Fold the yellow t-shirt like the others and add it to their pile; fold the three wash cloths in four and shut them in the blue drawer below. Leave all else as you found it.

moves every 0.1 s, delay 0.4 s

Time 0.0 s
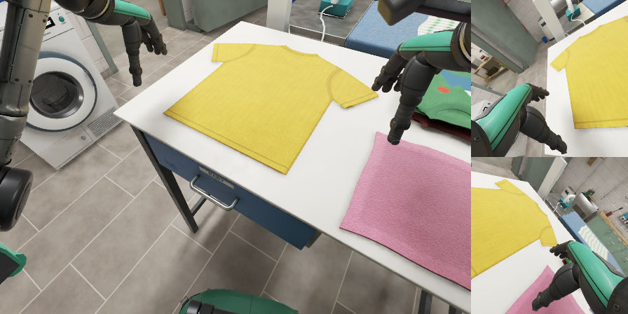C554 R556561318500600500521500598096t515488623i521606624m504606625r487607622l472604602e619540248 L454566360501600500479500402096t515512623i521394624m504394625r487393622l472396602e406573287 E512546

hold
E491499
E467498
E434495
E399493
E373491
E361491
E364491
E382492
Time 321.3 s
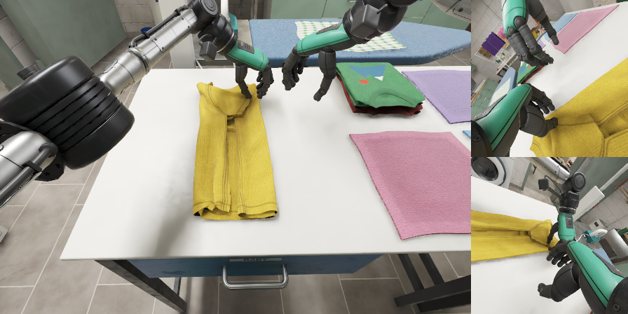C550 R536569356500600500423500564050t515514624i521580625m504579625r487580622l472582610e608532278 L512587378509599506401509496016t515469624i521438625m504437625r487437622l472436609e455541300 E500542

Rt500499500i500501500m500502500r500501500l500501500 L494479497498492499500t500502500i500499500m500499500r500499500l501499500
R499499501500501500500 L494481497498491500500t500506500i500494500m500494500r500494500l500495500
R498499503t500498500i500502500m500502500r500502500l500502500 L493483498499491500500t500502500i500498500m500498500r500498500l500498500
R496499507501502501500 L490487499499490500500t500505500i500494500m500494500r500494500l500494500
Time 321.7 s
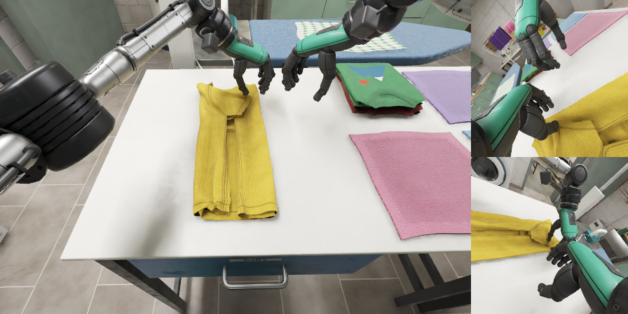C550 R536569356500600500423500564050t515514624i521580625m504579625r487580622l472582610e608532278 L512583377510599504401510487029t515475624i521431626m504431625r487430622l472429609e447543300 E500542

R495499511501502501500t500497500i500502500m500502500r500502500l501502500 L485490500500489500500t500502500i500498500m500498500r500498500l500498500
R494498514501503501500 L478492501500487500500t500505500i500496500m500496500r500496500l500496500
R493497516501504501500i500502500m500502500r500502500l500502500 L473492501500486500500t500502500i500498500m500498500r500499500l500499500e468499494
R491497518502504501500t500499500 L468492501499485500500t500504500i500496500m500496500r500496500l500496500e467497492
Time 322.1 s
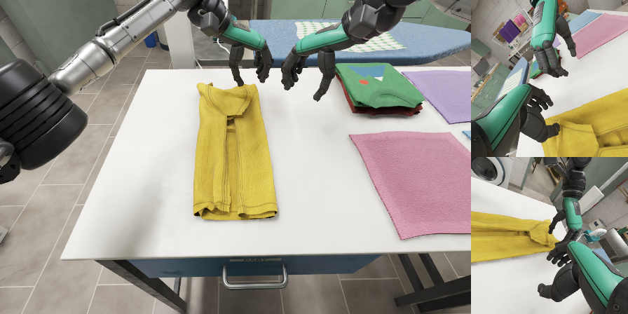C550 R535569356500600500423500564053t515513624i521581625m504581625r487581622l472583610e608532278 L509575376510599503404510475039t515480624i521426626m504426625r487425622l472424609e439543300 E500542

R491498519502504501500t500498500i500502500m500502500r500502500l500502500 L465493501500484501500t500502500i500498500m500498500r500498500l500498500e468497491
R491498519502504502500 L463493502500484501500t500504500i500496500m500496500r500496500l500496500e470498490
R491497519502505502500t500498500i500502500m500502500r500502500l500501500 L463494501499485500500t500502500i500498500m500498500r500498500l500498500e471496489
R492497518502505502500 L464495502499485500500t500504500i500496500m500496500r500496500l500496500e474497489
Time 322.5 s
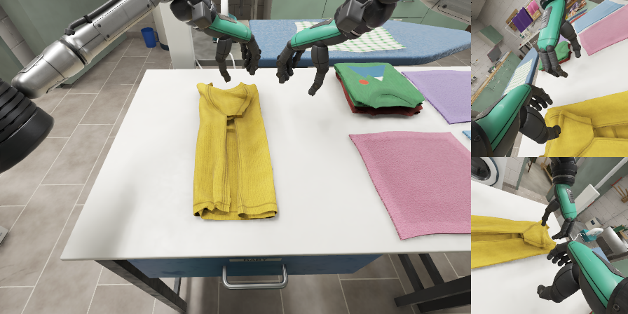C550 R533568362498600501426498567057t515511624i521583625m504583625r487583622l473586610e605532281 L501571376509599504410510458047t515484624i521422626m504422625r487422622l472420609e427543298 E500542

R492497517502504501500t500498500i500502500m500502500r500502500l500501500 L466495502500486501500t500502500i500498500m500498500r500498500l500498500
R493498515502503501500 L470495501500488501500t500504500i500496500m500496500r500496500l500497500
R494498512502503501500t500498500i500502500m500502500r500502500l500501500 L475496501500491500500i500498500m500498500r500498500
R497499509l500501500 L482497501499493500500t500504500i500496500m500496500r500496500l500497499
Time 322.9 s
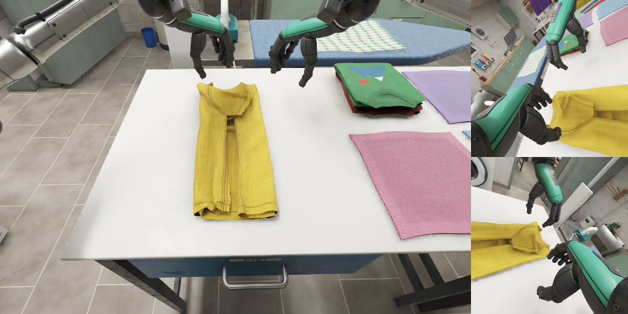C550 R529568370496600503431495572061t515509624i521585625m504585625r487585622l472588609e600531286 L486569377508600506421510439055t515488624i521418626m504418625r487418622l472416609e415542294 E500542

R498499506 L488498501
R499499503500501500500 L494499500500498501500
Rl500501500
Ll501501500
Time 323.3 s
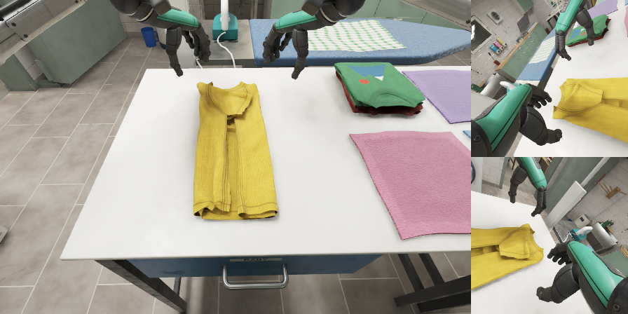C550 R526567376494600506434492575065t515507624i521587625m504587625r487587622l472589609e595531289 L474567377506600507433509426062t515491624i521415626m504415625r487414622l472412609e406541290 E500542

Ll501500500
hold
Ll500499500
L501499500l500501500
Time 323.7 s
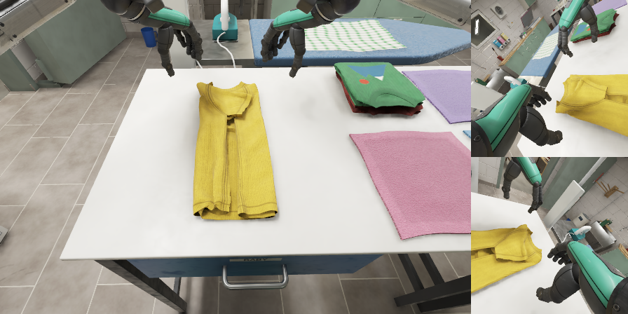C550 R525567378494600506435492576066t515506624i521588625m504588625r487588622l472590609e594531290 L470567378505600507437509423067t515494624i521412626m504412625r487412622l472410609e405540289 E500542

Ll499500500
hold
Ll500499500
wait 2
R499501502500501501500t500499500i500501500m500501500r500501500 L501500501499499499500
